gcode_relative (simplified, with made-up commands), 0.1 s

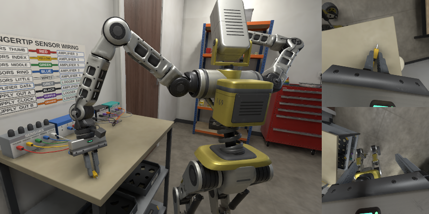R 290 -180 352, 0 0 -100, 0 -100 0, 110. L -85 547 17, -27 -16 -95, -52 85 0, 12. Base. Camera -596 425 388, 94 -20 -27, -20 -98 4

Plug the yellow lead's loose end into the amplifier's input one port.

T2 G91 G1 X0.1 Y0.0 Z8.9 A0.0 B0.0 C0.0 S0.0
